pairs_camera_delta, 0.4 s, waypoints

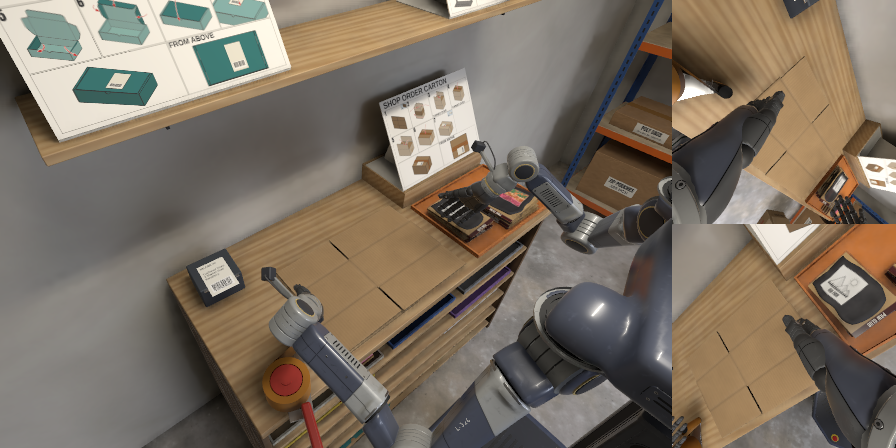R 294 -18 1076, -73 68 7, 6 -3 100, 30, tips 56 104 75, 27 143 97, 4 153 102, -17 145 98, -39 120 88. L -15 137 935, 60 -41 69, 47 -51 -72, 28, tips 55 -104 74, 27 -141 100, 4 -153 102, -18 -144 98, -40 -123 85. Base. Camera 932, 0 -71 -70

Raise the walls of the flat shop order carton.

R: position x=+23 y=+21 z=+20 rotation rx=-8.0 ry=+3.0 rz=+8.8 grip=+1 thumb thumb_x=+0 thumb_y=+0 thumb_z=+0 index index_x=+0 index_y=+0 index_z=+0 middle middle_x=+0 middle_y=-1 middle_z=+0 ring ring_x=+0 ring_y=+0 ring_z=+0 little little_x=+0 little_y=+2 little_z=-3 | L: position x=+0 y=+1 z=+0 grip=+1 thumb thumb_x=-1 thumb_y=+0 thumb_z=+0 index index_x=+0 index_y=-3 index_z=-4 middle middle_x=+0 middle_y=+1 middle_z=+1 ring ring_x=+0 ring_y=+0 ring_z=+0 little little_x=+0 little_y=+0 little_z=+0 | base forward=+0 left=+0 turn_left=+0.0
